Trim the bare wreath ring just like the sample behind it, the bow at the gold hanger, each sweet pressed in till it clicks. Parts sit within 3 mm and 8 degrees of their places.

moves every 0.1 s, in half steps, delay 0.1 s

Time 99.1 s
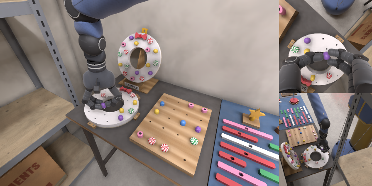C539 R461600350496600499400496491009t500484658i515515660m485515660e551473298

hold
R498498498
hold
hold
hold
R502512494
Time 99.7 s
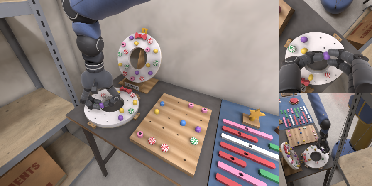C539 R459600350495600500400495492009t500484658i515515660m485515660e550474299

R503526490
R503530492
R502526496
R500526496
R498526498
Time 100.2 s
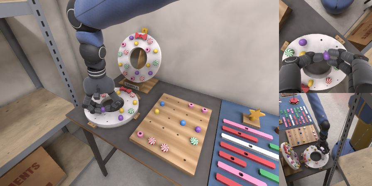C539 R460606349495600500400495492009t500484658i515515660m485515660e551478299

R498514500
R498502500
hold
hold
R498506498t500508495i500492495m500492495
